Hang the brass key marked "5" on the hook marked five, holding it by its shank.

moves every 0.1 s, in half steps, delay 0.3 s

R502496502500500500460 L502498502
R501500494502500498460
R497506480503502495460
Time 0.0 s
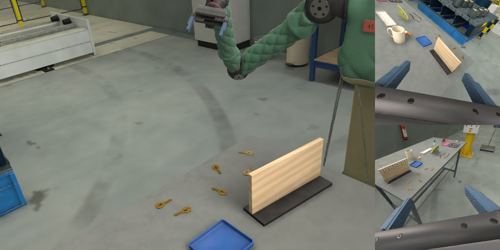C528 R506578565468540414406479525110e550656684 L618578392415549518516491598110e756628422

R489514455507504491460
R483522430510506486460
R478528410514508484462
R477530402513510482500 L504498499
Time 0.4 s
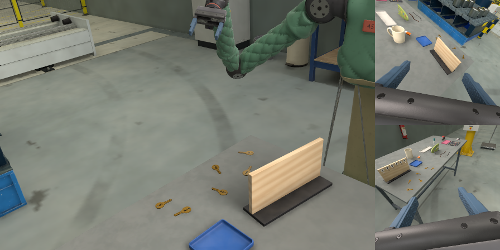C528 R505580560469543415405481526068e546652684 L618578392415549518516491598110e756628422

R478528406513510482500
R481526416514510484500 L504496501
R484524423512508486500
R486520431510508488500e437408471
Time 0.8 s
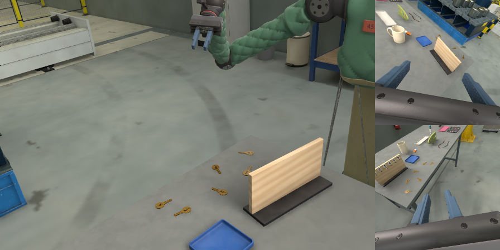C528 R500587541470555422405491530030e530635681 L618579392415549518516491598110e756628422

R487518441508508489500e449424467
R486516447508508489500e455448456
R485516444508506489500e459488429
R485518440508508489500e465526404
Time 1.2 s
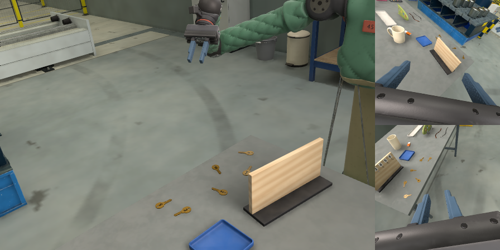C528 R496592526471564429407497535030e518616676 L618578392415549518516491598110e756628422

R486520431508508489500
R484522423510510488500
R481526414514512488500
R479530402516514485500
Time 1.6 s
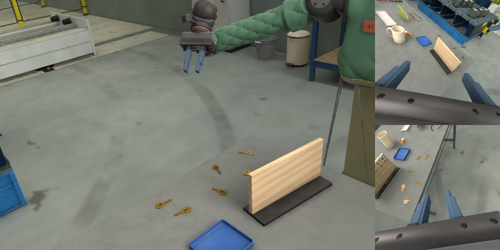C528 R492597514473571435409502541030e511618660 L618578392415549518516491598110e756628422

R477530402516516485500
R477532402516516487500
R477532404514516488500
R477534404514516488500
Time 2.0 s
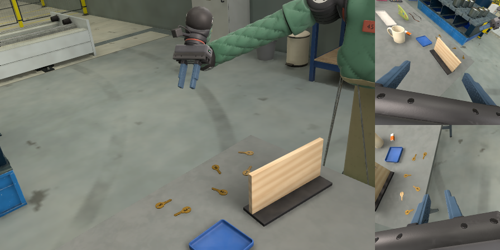C528 R488603494475580446413506549030e507624632 L618578392415549518516491598110e757628422

R476534407515516490500e508508365
R476536409517516489500
R476538411516516487500
R475536413514516488500
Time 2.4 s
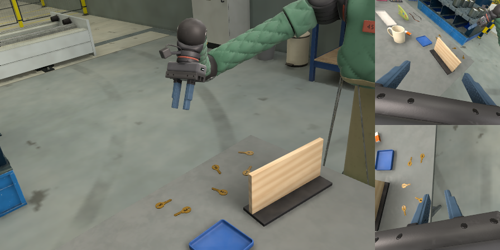C528 R483611474477588458420507559030e507625606 L618578392415549518516491598110e757628422

R477540412515516490500
R477542414515516490500
R478542418515516490500
R476546423513516490500
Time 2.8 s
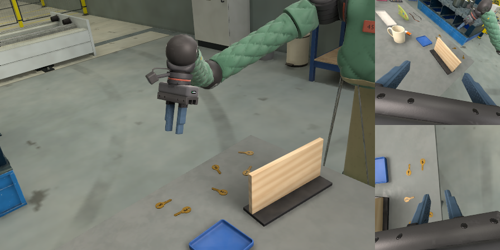C528 R478619455481594471428506569030e510623583 L618578392415549518516491598110e757628422

R477550425513516492500
R480550434513516492500e540474393
R484546446511514494500e542478401
R488542459509510495500
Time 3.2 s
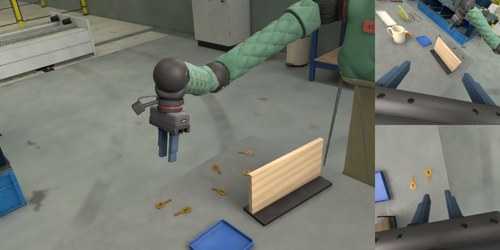C528 R473629438485598483436503577030e515617562 L618579392415549518516491598110e757628422

R490530477506506497500
R495516491
R496504501500502500500
hold
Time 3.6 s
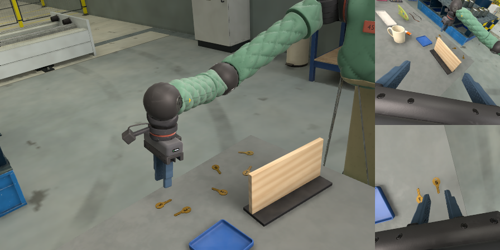C528 R471637428489599492442500582030e521613548 L618579392415549519516491598110e757628422

hold
hold
R500498502
hold
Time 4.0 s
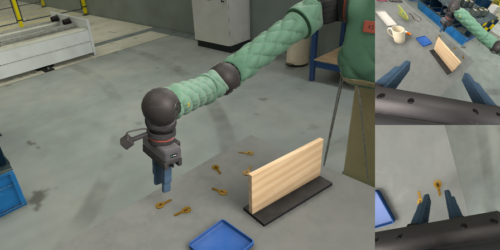C528 R471638427488599492443500582030e522613547 L618578392415549518516491598110e757628422

R501496506
hold
hold
R500496502
hold
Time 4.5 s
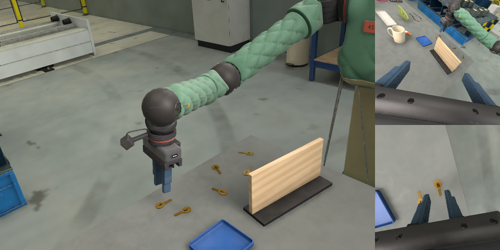C528 R471638428488599492443500582030e522613548 L618578392415549518516491598110e757628422

R500498502
R501508504
R503522508
R505542509
R507554509
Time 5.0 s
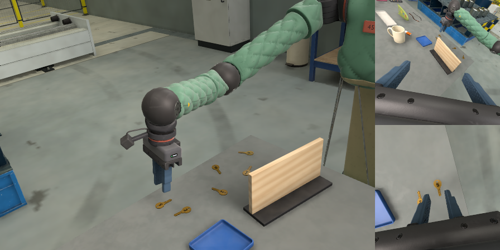C528 R471639428488599492443500582030e522613547 L618578392415549518516491598110e757628422

R505550509
R503536506
R501518504
R501512504
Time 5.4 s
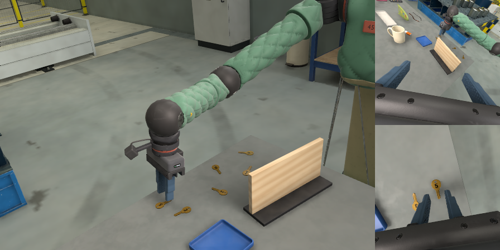C528 R472649429488599492443500582030e522619550 L618578392415549518516491598110e757628422

hold
hold
R500502502500502500500
R500502502500502500495
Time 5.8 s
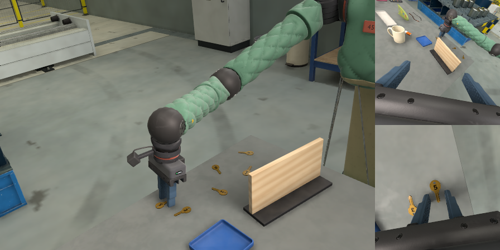C528 R472651429488599492443500582031e522620551 L618578392415549518516491598110e757628422

hold
R499502504500500500495
hold
R499502504500500500495
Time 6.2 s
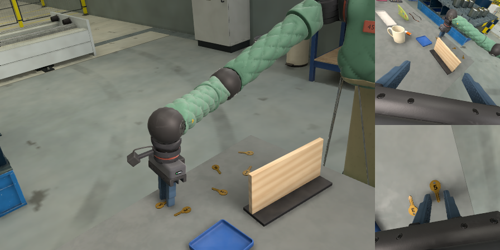C528 R472651429488599492443500582026e523620550 L618578392415549518516491598110e757628422

hold
R501502504500500500495
hold
R501502504500500500497
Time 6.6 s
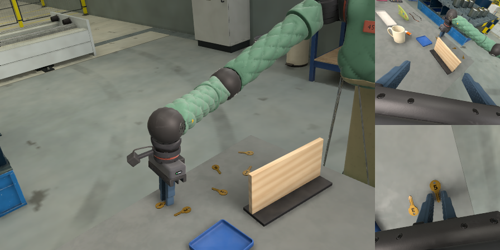C528 R472651429489599492443500582017e523620550 L618578392415549518516491598110e757628422

hold
R501502504500500500497
hold
hold
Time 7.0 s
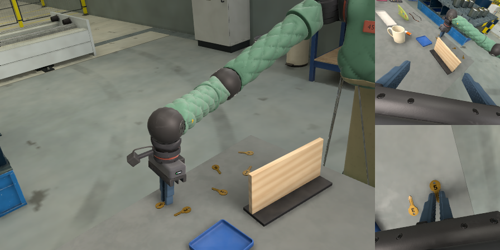C528 R472651429489599492443500582009e523620550 L618578392415549518516491598110e757628422

hold
R499498504
R499490504
R500476502
R502458502
R501454504
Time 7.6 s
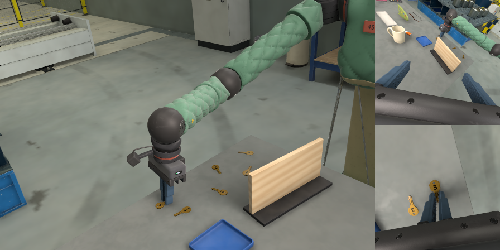C528 R472651429489599492443500582007e522620551 L618579392415549518516491598110e757628422

R499462504
R498476502
R500488502
hold
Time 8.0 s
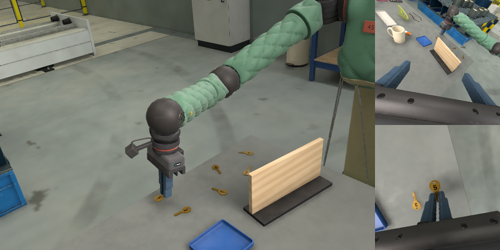C528 R472643429489599492443500582007e521616550 L618578392415549518516491598110e757628422

hold
hold
R505494505498496498500e512504484
R513492506495490497500
R523492507491482495500
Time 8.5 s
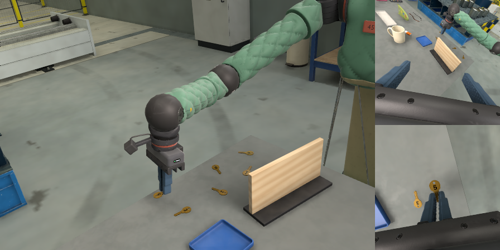C528 R472643429489599492443500582007e521616550 L618578392415549518516491598110e757628422

R529488508487474492500
R536488509483468492500
R538486508481468493500
R538486510479468497500
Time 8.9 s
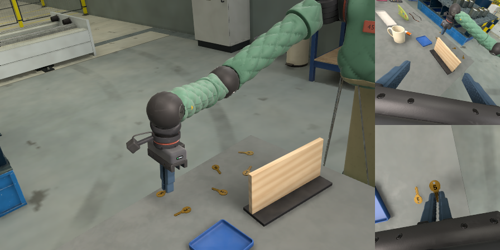C528 R476641430493599486434506575007e521620554 L618578392415549518516491598110e757628422

R540486510478470499500
R540486508476470500500
R540486508476470500500
R540488508476470500500
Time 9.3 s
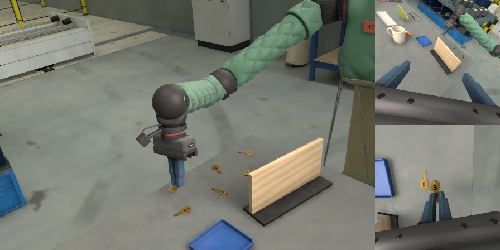C528 R483639431500596473421516559007e519626563 L618578392415549518516491598110e757628422

R538486508476470502500
R540488508476470502500e511536521
R542488508476470502500
R542490508474470500500
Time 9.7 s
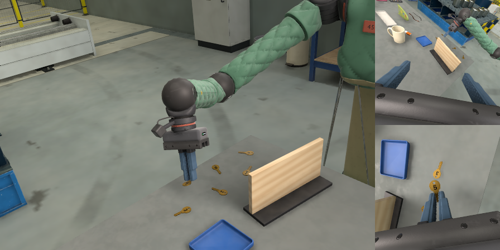C528 R491637433507590458410524537007e518633571 L618578392415549518516491598110e757628422

R539488506474470502500
R539488506474472502500
R541488506476472502500
R541490506474470502500
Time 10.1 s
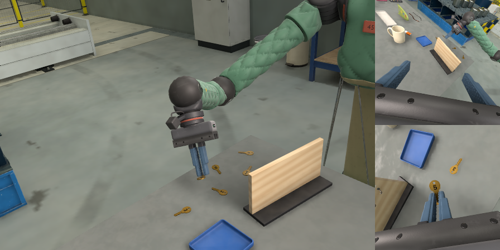C528 R499635434516582445405527512007e520640578 L618578392415549519516491598110e757628422

R543490504474472502500
R543492504474472504500
R543490504474472504500
R543492502472474504500
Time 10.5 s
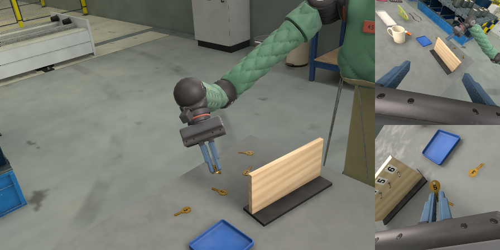C528 R508633434527571435404525488007e522646583 L618578392415549518516491598110e757628422

R545492501472474504500e530536496
R546496499472474504500
R544496497470476504500
R542500496473480506500
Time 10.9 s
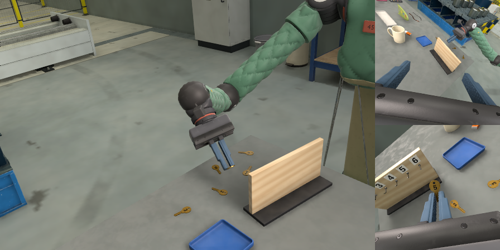C528 R517632434538560429408518466007e526652585 L618578392415549518516491598110e757628422

R538498496475484506500
R528498498482488505500
R518498499488494502500
R508498501494498501500
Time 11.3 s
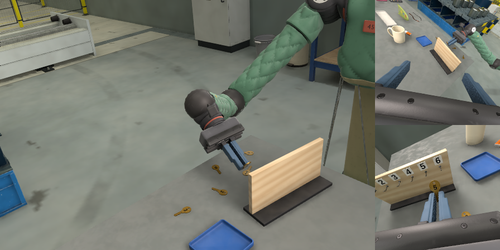C528 R526632433547547426414506449007e532658585 L618578392415549518516491598110e757628422

hold
hold
hold
R502496500
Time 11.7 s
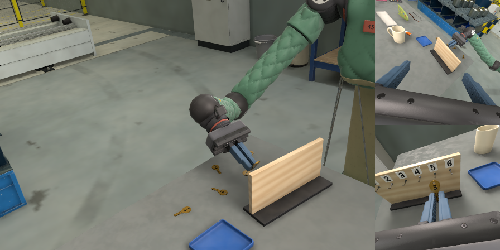C528 R529632433549543424416501446007e533660585 L618578392415549518516491598110e757628422

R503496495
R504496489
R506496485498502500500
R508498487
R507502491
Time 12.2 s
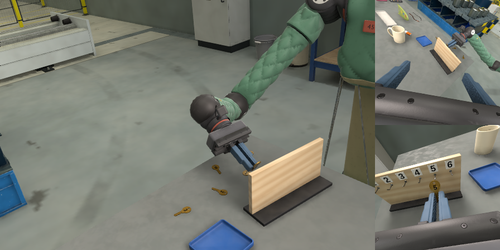C528 R530632431549543424416501446007e534660584 L618578392415549518516491598110e757628422

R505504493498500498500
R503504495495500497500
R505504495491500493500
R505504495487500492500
